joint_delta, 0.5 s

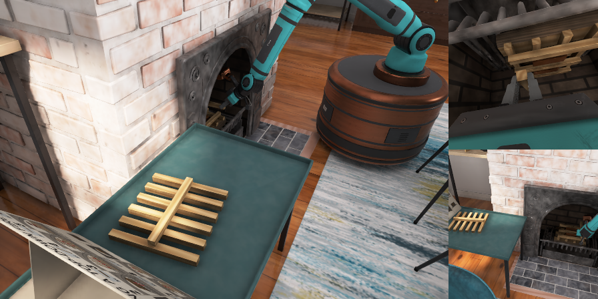R joints 128 56 99 -113 28 144, -587 -661 289, -67 -15 -73, 24 -97 -2, 19. Base. Camera 339 -1784 1100, -50 62 -60, 76 65 3

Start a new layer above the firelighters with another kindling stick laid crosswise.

R511544476433522576511 B500500500
